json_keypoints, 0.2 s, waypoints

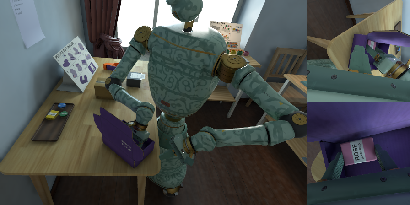R 437 2 799, 43 -1 -90, -3 -100 0, 65. L 428 173 886, 40 -61 -69, -3 -76 65, 0. Base. Camera 842 350 1516, -67 -42 -61, -59 80 11
{"right": {"points": [384.6, 3.6, 906.8, 438.0, 44.5, 798.7, 435.2, -40.7, 798.7]}, "left": {"points": [380.0, 246.1, 968.5, 427.6, 165.8, 892.5, 428.2, 181.0, 879.4]}, "base": [0.0, 0.0, 0.000]}

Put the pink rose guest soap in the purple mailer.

{"right": {"points": [384.5, 2.0, 879.5, 437.9, 38.5, 771.7, 435.6, -36.5, 771.3]}, "left": {"points": [379.9, 246.0, 968.5, 427.5, 165.6, 892.6, 428.2, 180.8, 879.5]}}
